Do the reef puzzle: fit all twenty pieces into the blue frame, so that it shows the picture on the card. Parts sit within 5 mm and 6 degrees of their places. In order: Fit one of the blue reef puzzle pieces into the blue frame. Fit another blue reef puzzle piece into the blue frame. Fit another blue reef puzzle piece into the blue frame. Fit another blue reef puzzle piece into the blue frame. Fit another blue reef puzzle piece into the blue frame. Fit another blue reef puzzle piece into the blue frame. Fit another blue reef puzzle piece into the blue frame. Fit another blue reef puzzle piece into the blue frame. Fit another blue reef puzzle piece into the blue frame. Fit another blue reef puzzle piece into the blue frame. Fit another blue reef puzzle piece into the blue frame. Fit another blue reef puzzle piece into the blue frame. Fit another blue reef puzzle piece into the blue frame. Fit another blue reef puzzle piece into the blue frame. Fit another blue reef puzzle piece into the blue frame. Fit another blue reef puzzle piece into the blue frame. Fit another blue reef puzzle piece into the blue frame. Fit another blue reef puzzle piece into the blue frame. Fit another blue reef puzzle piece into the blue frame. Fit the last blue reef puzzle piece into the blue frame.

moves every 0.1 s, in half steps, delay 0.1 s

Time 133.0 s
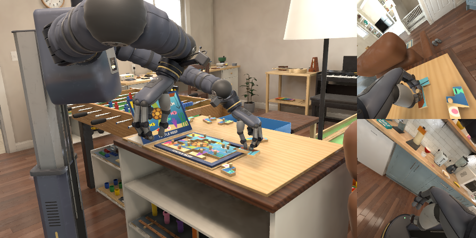C515 R481554426500600500420500440019t515530624i524564625m506564626r490541566l478539559e474490372 L554595512500600500415500552005t515464625i524443626m506444625r490459563l479461557e493533597

L491500620500506500500
L489502620501504502500
L489506609501504502500t499497499l500500499
L491510594500504500500e460470550
L495526558
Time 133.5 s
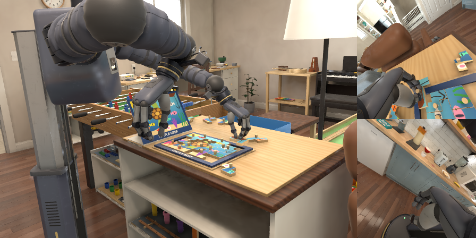C515 R481554426500600500420500440019t515530624i524564625m506564626r490541566l478539559e474490372 L552595540500600500417500556005t515464625i524443626m506444625r490459563l479460557e482527614

L499536524
L500528504
hold
R500500500
hold
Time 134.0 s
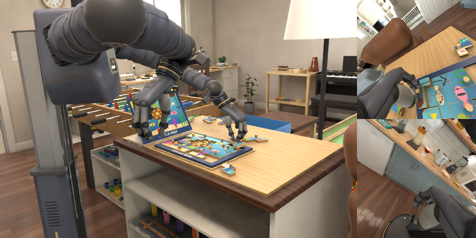C515 R481554426500600500420500440019t515530624i524564625m506564626r490541566l478539559e474490372 L551601548500600500418500557005t514464624i524443626m506444625r490459563l479460557e479527617

hold
hold
hold
hold
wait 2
L500504500497502503500
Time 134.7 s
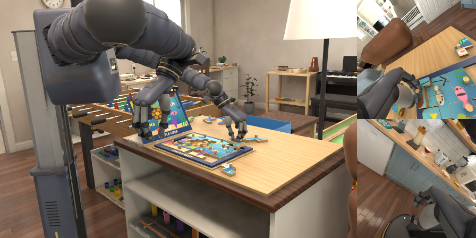C515 R481554426500600500420500440019t515530624i524564625m506564626r490541566l478539559e474490372 L551601548500600500417500556005t514464624i524443626m506444625r490459563l479460557e479527617

L500508500495502504500
L500510500
L500510500498500501500
L500510500
L500510500
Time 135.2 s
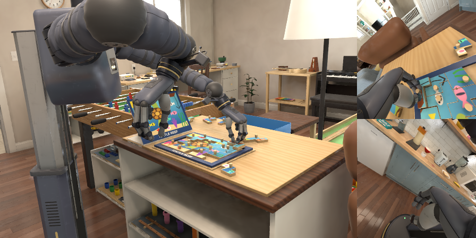C515 R481554426500600500420500440019t515530624i524564625m506564626r490541566l478539559e474490372 L551604548498600497418500557005t514464624i524443626m506444625r490459563l479460557e479527616

L500510500
L500510500
L500510500
L500508500
L500506500
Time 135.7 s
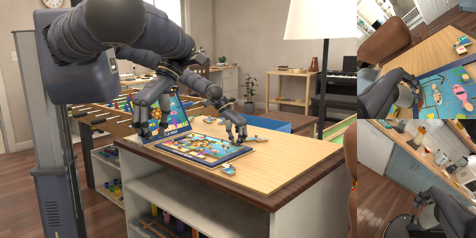C515 R481554426500600500420500440019t515530624i524564625m506564626r490541566l478539559e474490372 L551606548498600497418500557005t514464625i524444625m506444625r490459563l479460557e479528616

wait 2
L500500500t501498500
L500498500t500499500i500501500
Lt500501500i500499500m500499500
L500494500t500502500i500498500m500498500
L500484500t500504500i500496500m500496500
L503472503t500505500i500495500m500495500
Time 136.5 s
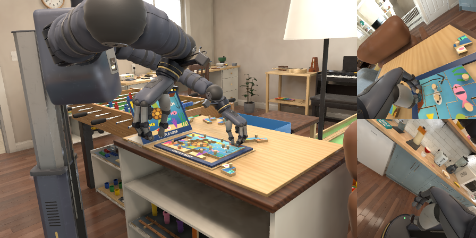C515 R481554426500600500420500440019t515530624i524564625m506564626r490541566l478539559e474490372 L551606548498600497418500557008t514466625i524442626m506443625r490459563l479460557e479528616

L521468522500506500500t501504500i500495500m500495500r500500502l500500501
L544468541502512499500l500500502
L565478563502516499500r500500502
L582492577502520499500r500500502l500500502
L588500582503522497500
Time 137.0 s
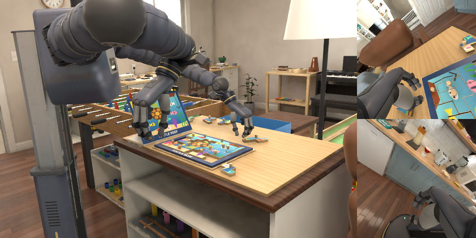C515 R481554426500600500420500440019t515530624i524564625m506564626r490541566l478539559e474490372 L560599557498600498422500563018t514470625i524437626m506437625r490460565l479461558e481524616

L579508574503522497500
L559520557501516497500
L539528539502510499500
L519520521502506499500
L506508509
